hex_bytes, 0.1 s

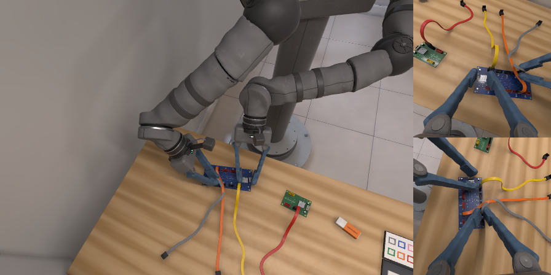R -42 687 246, 48 85 -23, -8 -22 -97, 3. L 60 703 252, -12 74 -66, -98 0 19, 24. Camera 725, -8 87 49, 100 9 0

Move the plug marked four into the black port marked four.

800800800800800800FFF800800800800800800FFF
